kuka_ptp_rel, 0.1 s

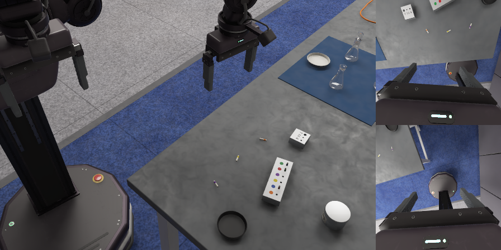R joints 148 3 -102 89 -84 58 173, 373 51 294, 0 0 -100, 0 -100 0, 110. L joints -5 136 2 105 -71 42 116, 410 435 182, 0 0 -100, 0 -100 0, 110. Torso joints 640. Camera 896 -31 715, -56 40 -72, 58 81 0

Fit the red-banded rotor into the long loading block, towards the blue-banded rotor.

L: PTP_REL {A1 -0.81, A2 -0.27, A3 0.48, A4 -1.01, A5 0.86, A6 0.10, A7 -0.85}
L: GRIP(94.0)
